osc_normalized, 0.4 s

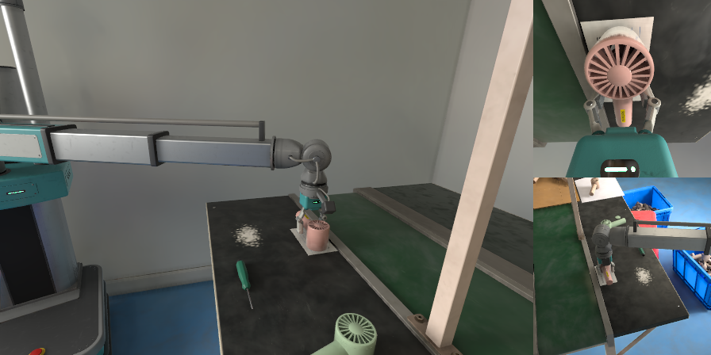R 699 774 778, 0 0 -100, -29 -96 0, 46. Camera 1156 355 1112, -81 50 -31, 52 85 1

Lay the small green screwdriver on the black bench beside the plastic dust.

[0.002, 0.002, 0.049, 0.000, 0.000, 0.000, -0.37]
